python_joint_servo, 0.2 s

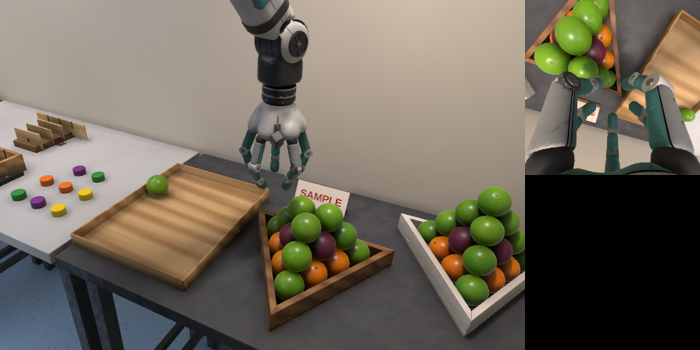R joints -2 48 91 0 40 -82, 646 22 1031, 1 0 -100, 11 99 0, 57, tips 0 -37 146, 34 -11 146, 22 29 147, -21 29 147, -35 -11 147. Torso joints 892. Base. Camera 194 -467 1404, 57 66 -49, 77 -64 4
arm.servo_j([-0.036, 0.842, 1.587, 0.000, 0.704, -1.428])
arm.gripper.move(0.057)
arm.move_thumb(0.000, -0.037, 0.146)
arm.move_index(0.034, -0.011, 0.146)
arm.move_middle(0.022, 0.029, 0.147)
arm.move_ring(-0.021, 0.029, 0.147)
arm.move_little(-0.035, -0.011, 0.147)
torso.move(0.892)
base.move(0.000, 0.000, 0.000)

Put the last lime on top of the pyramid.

arm.servo_j([-0.126, 0.834, 1.628, 0.002, 0.673, -1.340])
arm.move_thumb(0.000, -0.036, 0.146)
arm.move_index(0.035, -0.012, 0.146)
